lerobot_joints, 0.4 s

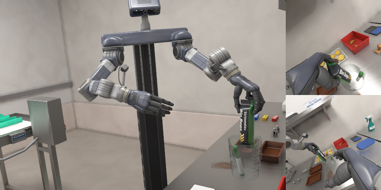R joints 30 64 -59 53 113 -57 5, 651 -56 298, -24 87 -42, 97 26 0, 85, tips 15 -4 125, 21 97 126, 4 96 126, -12 97 122, -28 96 106. L joints 14 72 -45 44 15 -77 58, 742 245 253, 9 -6 -99, -77 -64 -3, 43, tips 15 -18 124, 24 -77 126, 6 -75 125, -10 -42 56, -22 -42 51. Torso joints 755. Camera 1640 -267 531, -97 13 -19, 15 98 -9
{"right_j1.pos": 29.9, "right_j2.pos": 63.8, "right_j3.pos": -59.4, "right_j4.pos": 52.6, "right_j5.pos": 113.0, "right_j6.pos": -56.8, "right_j7.pos": 4.7, "right_grip.pos": 89, "right_thumb_x.pos": 14.9, "right_thumb_y.pos": -3.5, "right_thumb_z.pos": 124.7, "right_index_x.pos": 20.9, "right_index_y.pos": 96.7, "right_index_z.pos": 125.9, "right_middle_x.pos": 3.5, "right_middle_y.pos": 96.2, "right_middle_z.pos": 125.8, "right_ring_x.pos": -12.3, "right_ring_y.pos": 97.5, "right_ring_z.pos": 121.7, "right_little_x.pos": -27.6, "right_little_y.pos": 96.5, "right_little_z.pos": 106.4, "left_j1.pos": 13.8, "left_j2.pos": 72.1, "left_j3.pos": -45.4, "left_j4.pos": 43.8, "left_j5.pos": 14.8, "left_j6.pos": -77.3, "left_j7.pos": 58.1, "left_grip.pos": 45, "left_thumb_x.pos": 15.0, "left_thumb_y.pos": -18.0, "left_thumb_z.pos": 124.5, "left_index_x.pos": 23.9, "left_index_y.pos": -76.5, "left_index_z.pos": 125.8, "left_middle_x.pos": 5.9, "left_middle_y.pos": -75.3, "left_middle_z.pos": 125.2, "left_ring_x.pos": -9.9, "left_ring_y.pos": -42.4, "left_ring_z.pos": 56.1, "left_little_x.pos": -21.7, "left_little_y.pos": -41.7, "left_little_z.pos": 50.7, "t1.pos": 754.9}

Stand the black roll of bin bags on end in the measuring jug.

{"right_j1.pos": 30.0, "right_j2.pos": 63.7, "right_j3.pos": -59.4, "right_j4.pos": 52.7, "right_j5.pos": 113.0, "right_j6.pos": -56.7, "right_j7.pos": 4.7, "right_grip.pos": 88, "right_thumb_x.pos": 15.0, "right_thumb_y.pos": -2.8, "right_thumb_z.pos": 124.8, "right_index_x.pos": 20.9, "right_index_y.pos": 96.7, "right_index_z.pos": 125.9, "right_middle_x.pos": 3.6, "right_middle_y.pos": 96.4, "right_middle_z.pos": 125.8, "right_ring_x.pos": -12.3, "right_ring_y.pos": 97.0, "right_ring_z.pos": 121.7, "right_little_x.pos": -27.8, "right_little_y.pos": 98.1, "right_little_z.pos": 106.1, "left_j1.pos": 12.8, "left_j2.pos": 65.5, "left_j3.pos": -46.2, "left_j4.pos": 40.4, "left_j5.pos": 11.1, "left_j6.pos": -68.4, "left_j7.pos": 61.7, "left_grip.pos": 29, "left_thumb_x.pos": 16.9, "left_thumb_y.pos": -35.8, "left_thumb_z.pos": 121.3, "left_index_x.pos": 22.7, "left_index_y.pos": -66.6, "left_index_z.pos": 124.3, "left_middle_x.pos": 6.0, "left_middle_y.pos": -68.8, "left_middle_z.pos": 123.7, "left_ring_x.pos": -10.1, "left_ring_y.pos": -42.6, "left_ring_z.pos": 55.9, "left_little_x.pos": -21.2, "left_little_y.pos": -41.3, "left_little_z.pos": 50.9, "t1.pos": 755.1}
